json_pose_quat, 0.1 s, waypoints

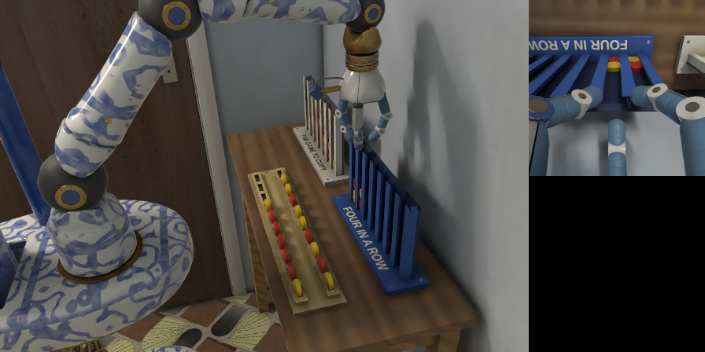R 603 51 962, 1 0 -100, 50 86 1, 31, tips 0 -24 146, 20 11 146, -21 12 146. Base. Camera 287 -728 1425, 12 83 -54, 98 -20 -9
{"arm": {"position": [0.603, 0.051, 0.962], "rotation": [0.006, 0.261, 0.965, 0.002], "gripper": 0.031, "thumb": [0.000, -0.024, 0.146], "index": [0.020, 0.011, 0.146], "middle": [-0.021, 0.012, 0.146]}, "base": [0.000, 0.000, 0.000]}

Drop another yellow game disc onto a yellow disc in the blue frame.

{"arm": {"position": [0.561, 0.089, 0.968], "rotation": [0.003, 0.257, 0.967, 0.001], "thumb": [0.000, -0.022, 0.146], "index": [0.019, 0.011, 0.146], "middle": [-0.020, 0.012, 0.146]}, "base": [0.001, 0.000, 0.000]}
